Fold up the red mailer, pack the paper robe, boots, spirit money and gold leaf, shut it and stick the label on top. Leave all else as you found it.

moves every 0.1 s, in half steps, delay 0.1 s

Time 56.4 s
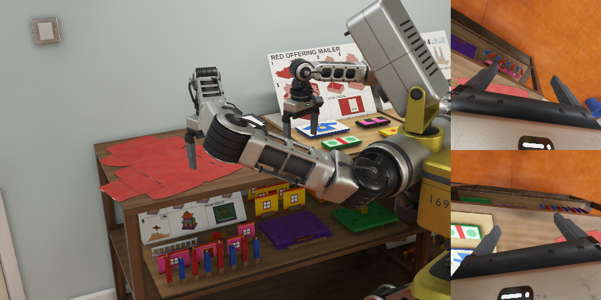C523 R548648627500600500424500435110e618604637 L481635561500600500425500434110e493592491

hold
R500496500 L500496500
R500488500e500488500 L500488500e500488500
R500476500e500474500 L500476500e500474500
R500464500e500464500 L500464500e500462500
R500454500e500458500 L500454500e500458500
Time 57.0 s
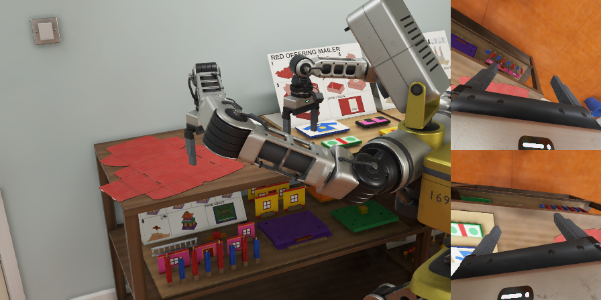C523 R548644627500600500424500435110e618601637 L481631561500600500425500434110e493589491

R500446500e500452498 L500444500e500454502
R500450500e500454498 L500450500e500454502
R500458500e500458500 L500458500e500456500
R500458500e500456500 L500458500e500456500
R500456500e500456500 L500456500e500456500
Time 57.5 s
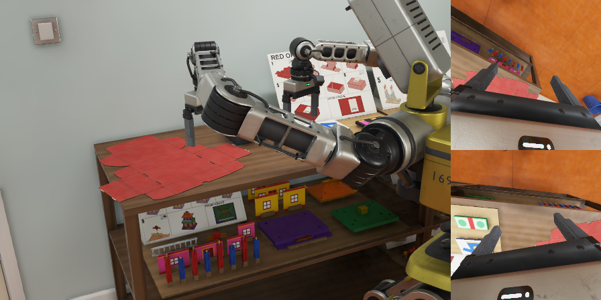C523 R548631627500600500424500434110e618589637 L481618561500600500424500434110e493577491

R500456500e500456500 L500456500e500456500
R500458500e500456500 L500458500e500458500
R500458500e500458500 L500458500e500458500
R500458500e500460500 L500460500e500458500
R500458500e500458500 L500458500e500458500
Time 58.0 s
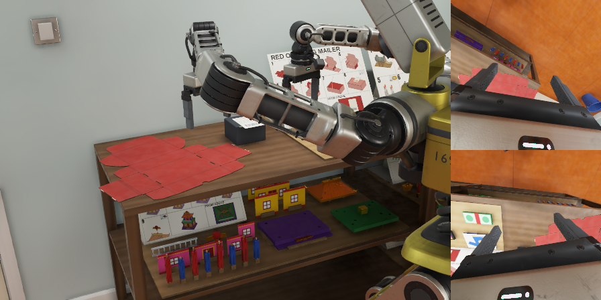C523 R548620627500600500424500435110e618577637 L481607561500600500425500434110e493565491

R500458500e500458500 L500458500e500458500
R500460500e500458500 L500460500e500460500
R500460500e500460500 L500460500e500460500
R500462500e500460500 L500462500e500460500
R500468500e500464502 L500468500e498462498
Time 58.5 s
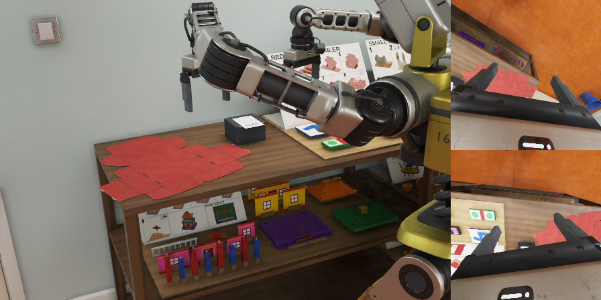C523 R548608627500600500424500435110e618566637 L481596561500600500425500434110e493554491

R500480500e500474502 L500480500e498472498
hold
hold
hold
hold
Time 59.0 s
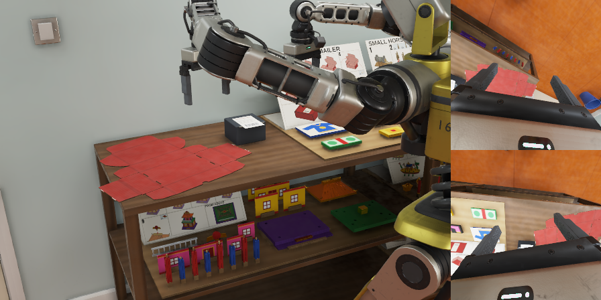C523 R548605627500600500424500435110e618561637 L481592561500600500425500434110e493549491

hold
B499500501
B492500510
B479500524
L501498494 B464499541
R501496492 B452498554
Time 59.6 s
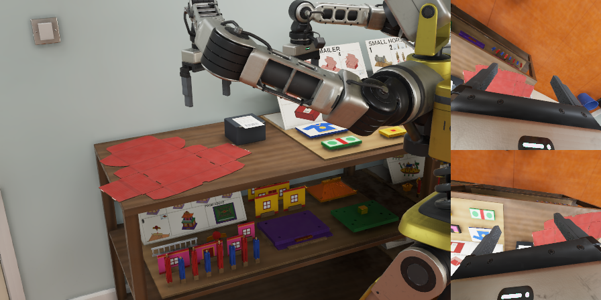C523 R547606623500600500426500432110e617561634 L482593555500600499427500432110e497549484

B443497564
L502498498 B439496568
B439496569
B442496566
B449497559
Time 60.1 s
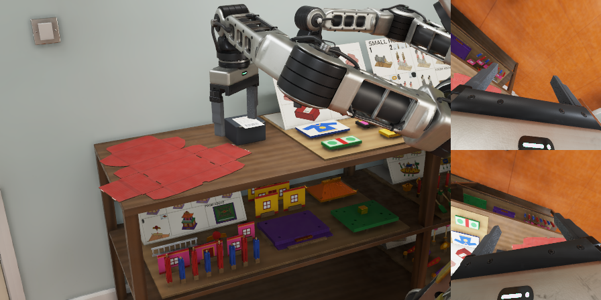C523 R548605584500600500444500417110e613561613 L500592503500600500444500417110e531549439

B459498547
B472499532
L497502505 B487499516
R497502505 B502500509
R497502506 L495502507 B517500517
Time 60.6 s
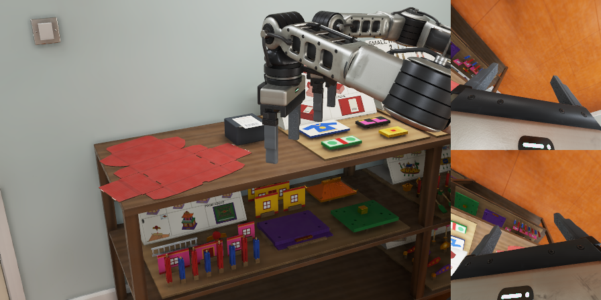C523 R554605560500600500457500409110e613561599 L519592473500600500458500409110e559549414

R496502503 L496502501 B531501533
B543502548
R497502496 B553503560
B559504567
R498500498 B561504570
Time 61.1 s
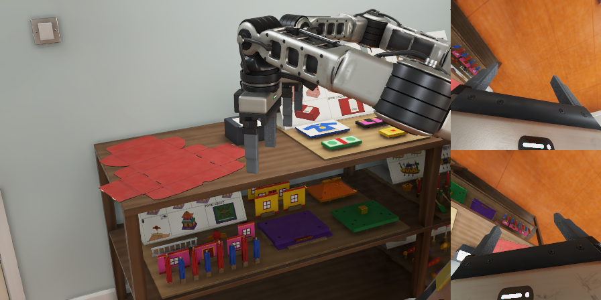C523 R529605553500600500470500405110e583561599 L506592462500600500470500405110e554549409

L500500498 B559504568
B555503563
B547502553
B536502540
L502498502 B522501525
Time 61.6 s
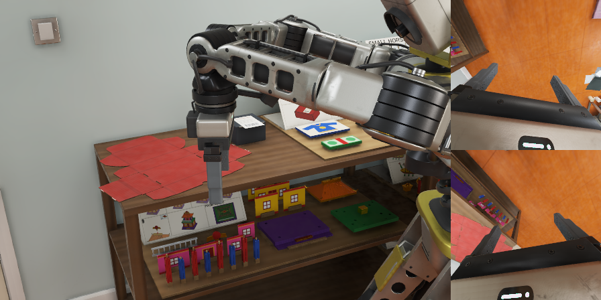C523 R488605531500600500494500400110e531561589 L488592437500600500494500400110e548549397

R504498501 B509500510
R505498503 L503498504 B504500495
B509500482
B518500471
R494504503 L494504501 B527499462
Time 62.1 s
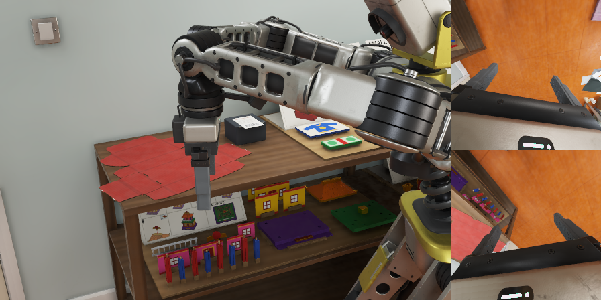C523 R482605529500600500496500400110e522561588 L483592435500600500496500400110e542549396

L496502503 B533498452
B539498443
R500500502 B543498435
L498500502 B547497430
B550496425
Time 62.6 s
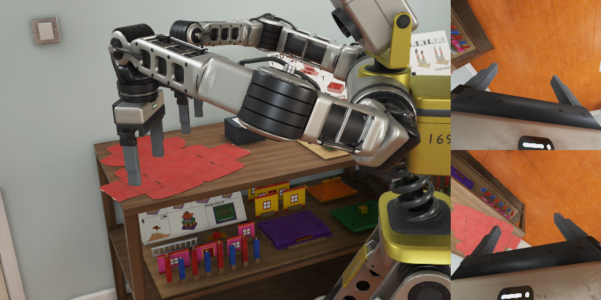C523 R470605553500600500477500403110e521561603 L454592461500600500477500403110e505549411

B552496422
R500500502 B553496420
B553496420
B552496422
B549497426
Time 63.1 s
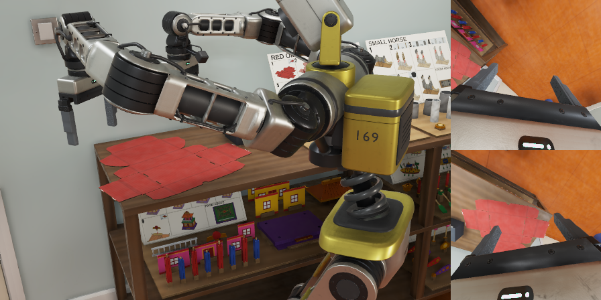C523 R462605594500600500450500413110e525561627 L420592510500600500450500413110e455549448

B545497431
B541498437
B536498445
B531499454
R500500498 B524499464
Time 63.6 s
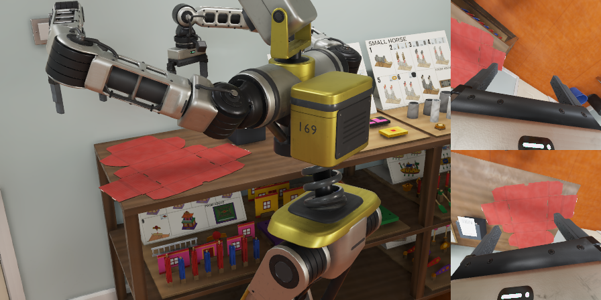C523 R465605629500600500430500428110e534561645 L403592558500600500430500428110e422548489

B517500475
L499500496 B509500486
R499498496 L499500494
hold
hold
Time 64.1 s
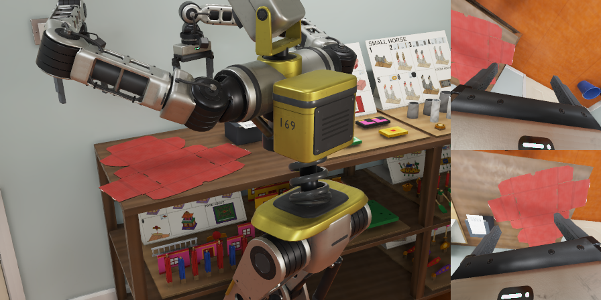C523 R467605640500600500425500434110e538561650 L400592574500600500425500434110e413549504

hold
hold
hold
R497502496498500502500
R493504491494500503500
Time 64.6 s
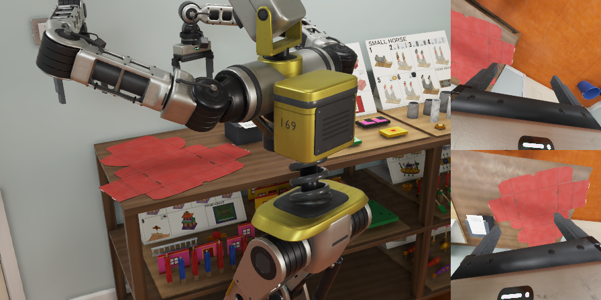C523 R467605639500600500425500434110e538561650 L400592573500600500425500434110e413549503

R490506483493500505500
R485508476489500510500
R482510470484500512500e503508504
R477510463480502515500
R472508455478502517500
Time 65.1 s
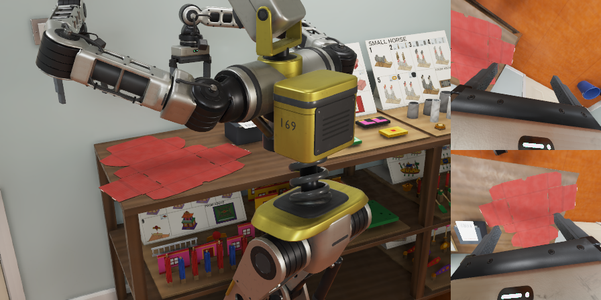C523 R464607634493599491425489435110e538563651 L400592573500600500425500434110e413549503

R469506448472502518500e503522506
R466502444469504520500e503522506
R463496438465508523500e507524507
R463490434461510524500e507528507
R460480433457510524500e509530507
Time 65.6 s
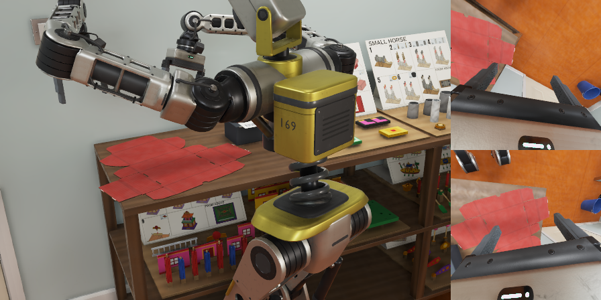C523 R455608620475591467427460444110e539568652 L400592573500600500425500434110e413549503

R460470433453512525500e509534507
R461460437449516525500e509540507
R462450443445520524500e513538506
R463442451440524522500e513538506
R465434462438526521500e513540504
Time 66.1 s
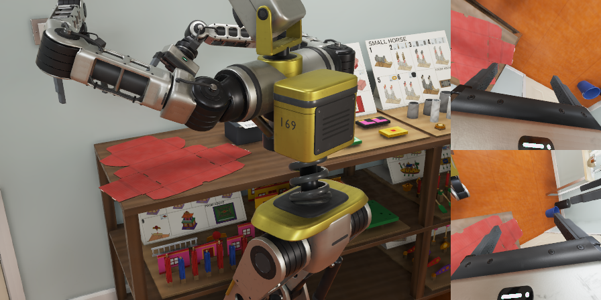C523 R444599603451561438435427480110e541577654 L400592573500600500425500434110e413549503

R466428476436528519500e517544504
R470430490433530515500e516548502
R475438497431530510500e510544499
R478448503428530506500e510546497
R480458513427530500500e507544495
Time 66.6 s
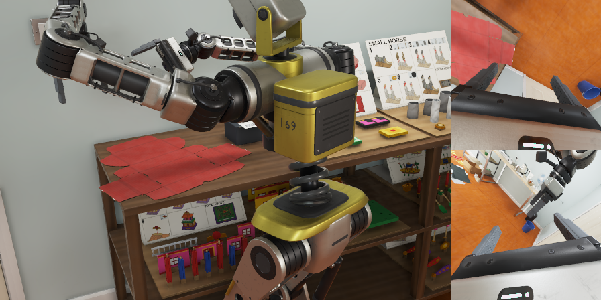C523 R436581598427511433450424542110e544588655 L400592573500600500425500434110e413549503

R483462527425532494500
R485456540416532489500
R489452552405530485500
R492460560399528482500
R497478567398526480500
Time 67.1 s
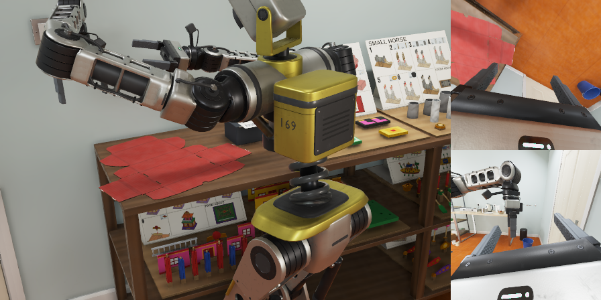C523 R432569606410476464468482593110e546598653 L400592573500600500425500434110e413549503

R503502568398526478500
R507526568395526474500
R507550568389524469500e499518494
R503568564384522467500e498504498
R504576558387522471500e500496502
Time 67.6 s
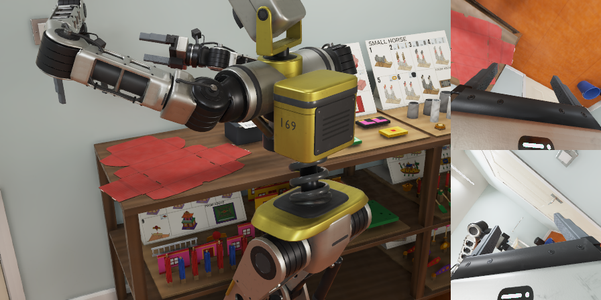C523 R433572624402485510496574568110e546604651 L400592573500600500425500434110e413549503

R506580546392524475500e498492502
R513580539395530474500e496490503
R520580528402534475500e496490503
R529578518406536477500e498490502
R536576509412540474500e496490503
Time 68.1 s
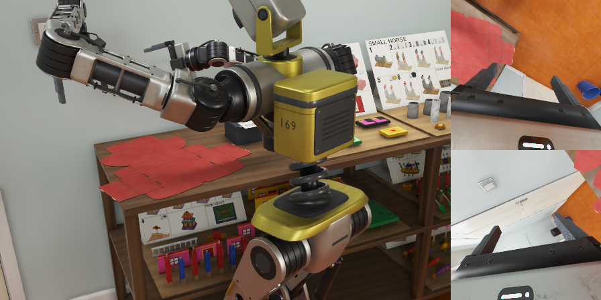C523 R436595636410533528522590464110e546603652 L400592573500600500425500434110e413549503

R541572502420542473500e496492503
R544566496426544474500e496494501
R550560493432546473500e500494502
R553550487440544472500e498492502
R554544484446544471500e498492502
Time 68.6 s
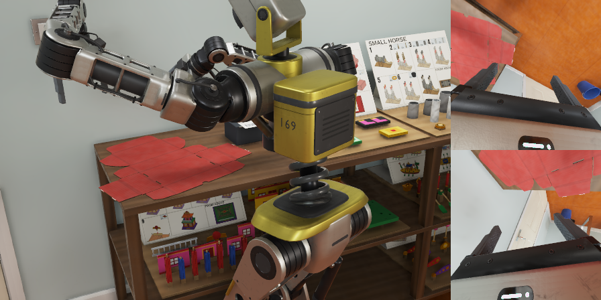C523 R449613635433571522510538408110e546601652 L400592573500600500425500434110e413549503

R554538482452544472500e496492501
R554532482458542472500e496494501
R552528485464540471500e496494501
R552528493468540472500e504500501
R556536510472544470500
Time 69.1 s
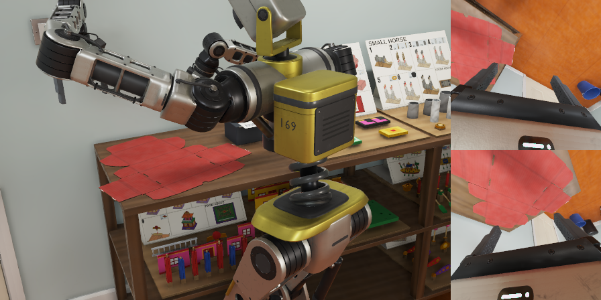C523 R461622631458590511480502402110e545600653 L400592573500600500425500434110e413549503

R562552540475552467500
R563564564480552470500
R560566568486546474500e540530498
R557560561491538477500e532528496
R549552548495532480500e528522496
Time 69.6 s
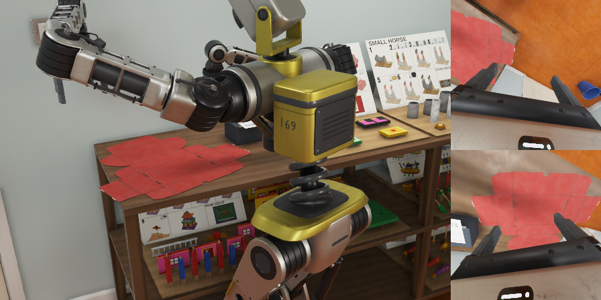C523 R477635642486599503439493421110e552604653 L400592573500600500425500434110e413549503

R542540539496524484500e524512499
R534530528496518488500e518510498
R523520517499512492500
R511510509499506496500
hold
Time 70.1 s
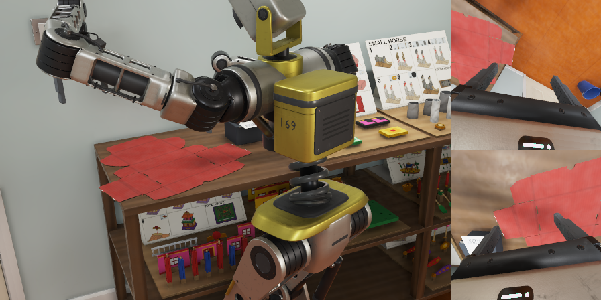C523 R488645651499600500423499436110e558608652 L400592573500600500425500434110e413549503

R500500500
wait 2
R500500500
hold
L500502500
L501506504
L501512508496502503500e495510511
L504520514494504503500e493516519
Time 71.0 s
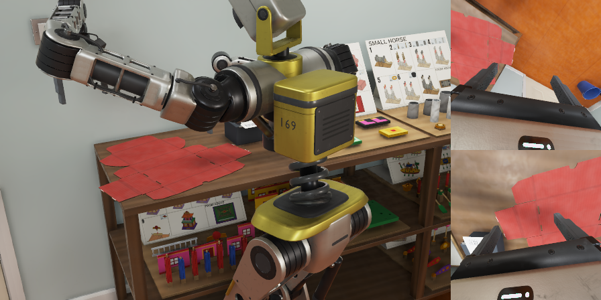C523 R488646651500600500423500437110e558608652 L400593574500600500425500434110e413549504

L507530519494506503500e489522524
L507538523495506505500e488526528
L510544527495506505500e486534532
L512550531495508505500e487542534
L517556534497508505500e487548536
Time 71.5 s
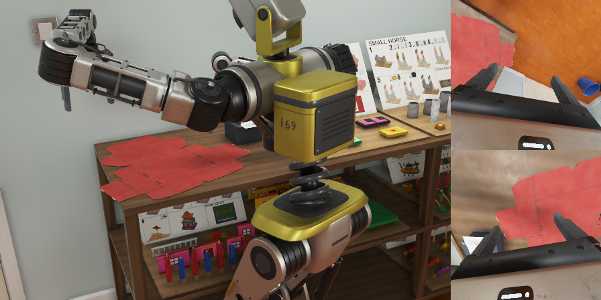C523 R488646651500600500423500437110e558608652 L402601579496600495422494438110e410555510

L521562535499508504500e487558536
L523564535498506502500e489564536
L525566533500506500500e492566533
L529568532502504500500e496572529
L530568528504502499500e497576525
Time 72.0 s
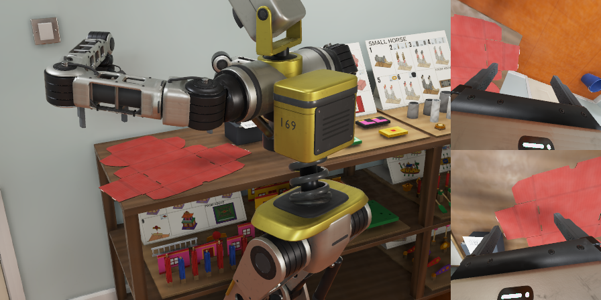C523 R488646651500600500423500437110e558608652 L408618588493600493418490444110e407570520

Re502500500 L530564526504500497500e503578522
L527560522506498497500e506574517
L527558519505496495500e510572511
L524554513505494495500e513572506
L521546509505494495500e515564504
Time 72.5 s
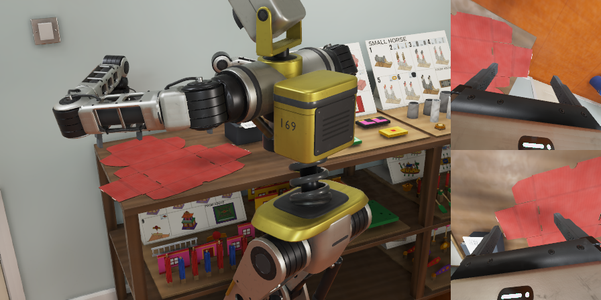C523 R488646651500600500423500437110e558608652 L415634595496600496418495443110e408591526

L519540505503494495500e514554500
L515534504504494497500e512542498
L510526503502494498500e510532499
L506518501502496498500e508524499
L504510499
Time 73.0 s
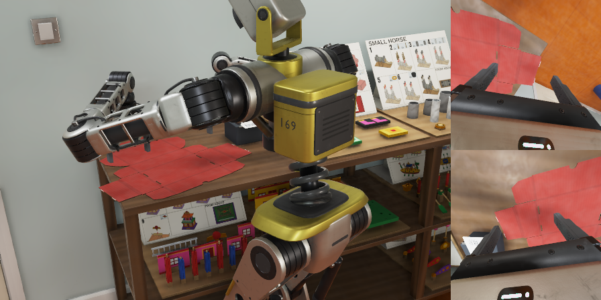C523 R488646651500600500423500437110e558608652 L420645596499600500422499438110e412604526

hold
hold
R498502500500500500487 L500502502500498500486
R481510497497500505500 L501510508504498497500
R459522494491500511475 L504522516509500495460
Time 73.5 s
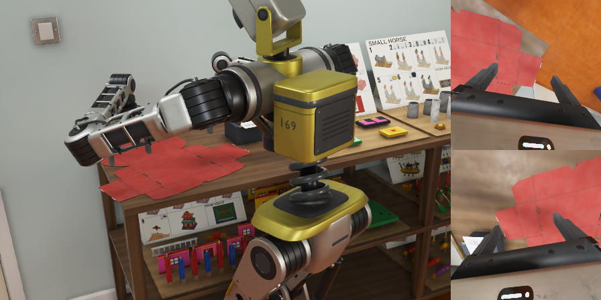C523 R488646651500600500423500437097e558608652 L420646596500600500422500437110e412606526

R434536489484500518500 L508538525515502494500
R417546487481500523474 L509548533519502491473
R409550486479500525500 L509550537519500489500
R407548487480500527475 L509550537521500491473
R407548485480500527500 L509550535521500491500
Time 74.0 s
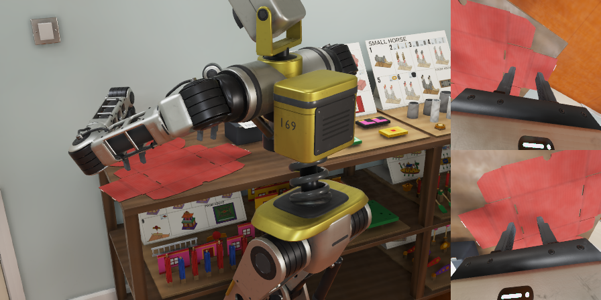C523 R471656649484598486424479438045e550614648 L422656603507599513423514438043e415611525

R409548484480500527480 L509552533521502491484
R417552487483500525500 L508554529517502492500
R430554489485500520500 L507554523513500494500
R457546494492502513500 L504542514
R484536498497502506500 L501530504
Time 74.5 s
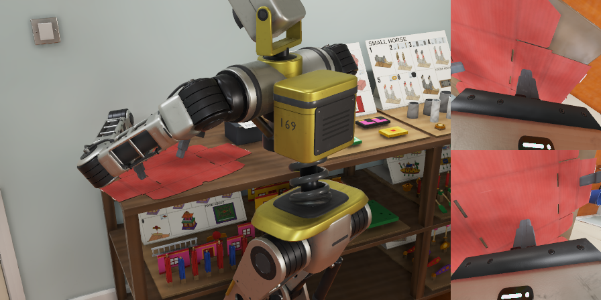C523 R448669645464588469432453444000e537621639 L425670611515595529424529442000e419619524

R498528500500500502500 L500522500
R500522500 L500520500
L500512500
R500512500
hold
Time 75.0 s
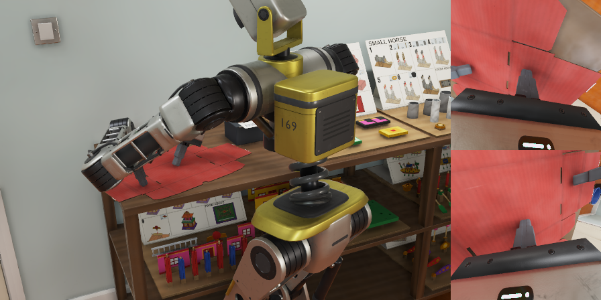C523 R446675645461586469433450445000e535622637 L425675612515594530424530442000e420621524

hold
R503512492 L503508490
R505510481 L505508479
R507510465500498498500 L509508462498498498500
R510510454 L514508452
R511512448498496498500 L515510447498498498500
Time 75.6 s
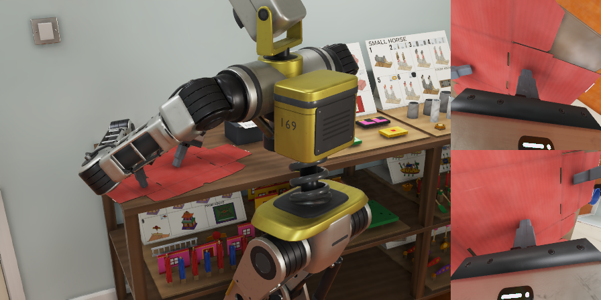C523 R447674641461587469434450444000e537624637 L426675608515594531424531442000e419621520

R513512448498496498500 L515510447498498500500e493494448
R513512446e518514498 L515510445498496498500
R511512448500498498500 L515510445
R511512448498496498500 L515510447496498499500
R511512450498496498500 L515512449496498499500
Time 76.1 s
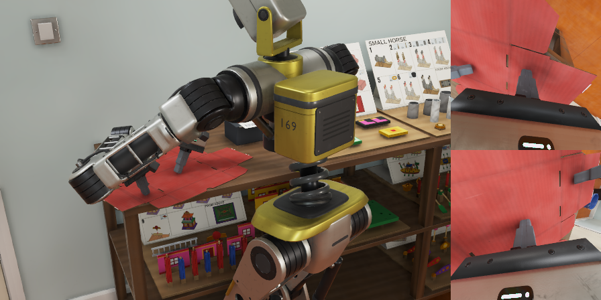C523 R449674629461587468435450443000e541627636 L429675595514594532426531440000e418620507

R510512458 L512510458498498498500
R508512469 L510512470
R503512481 L506510483
hold
hold
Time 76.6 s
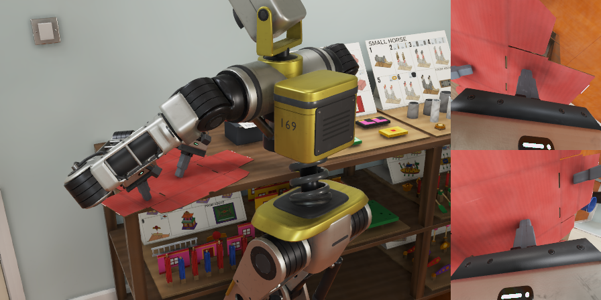C523 R451674622462586468436450442000e544629635 L431675588513594532427531440000e418618499

hold
R502512498 L518486496500500500500
R502514500 L540466497504500501500
L575464500514502502500
L604476504521502503500
L620486504523502503500
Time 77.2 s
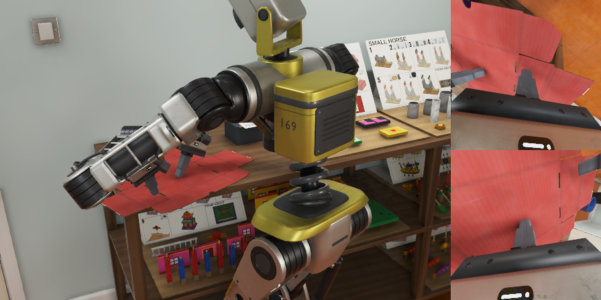C523 R451675622462586467436449442000e543629635 L440670588513592536426533442000e418618497

L622490505525504503500
L620504504527504502500
L613520501525502503500
L591526500519502503500
L563526499514502502500
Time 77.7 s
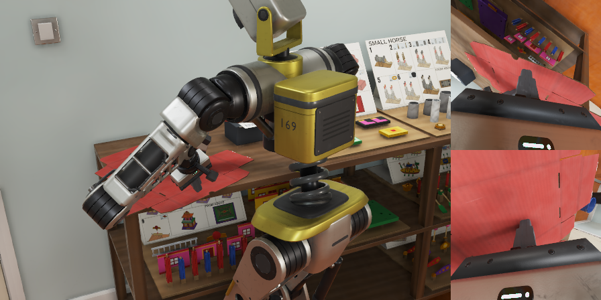C523 R451675622462586467436449442000e543629635 L474670588511581557423544453000e431634495

L525542505508502501500
L498558512e508506499
L480552519
L477530521
L484502516
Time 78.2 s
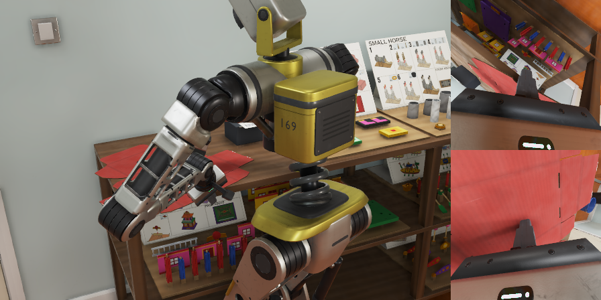C523 R451675622462586467436449442000e543629635 L478681590511579561423545456000e434636495

L491480509
L495466507
L493462507
L489456510500500500500
L486452514498500498500
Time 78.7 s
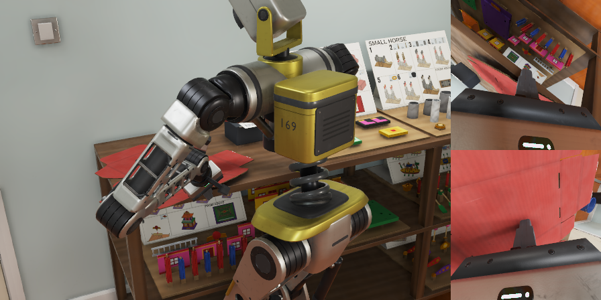C523 R451674622462586467436449442000e543629635 L476676592511579560423545455000e433635497

R502516500 L479452521495500497500
L474456528495500495500
L470464532495500493500
L466472535495500493500
L465480539493500493500e479480537
